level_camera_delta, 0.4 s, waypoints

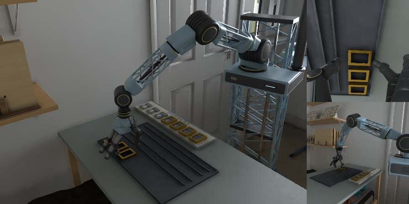R -158 826 1209, -1 100 0, -82 0 -58, 89, tips 0 -57 176, 30 124 157, 0 55 178, -30 124 158. Base. Camera 882, -1 43 90, 100 3 0

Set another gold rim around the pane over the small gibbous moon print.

R500521500500499500501t500500500i500501500m500501500r500501499 B500500500
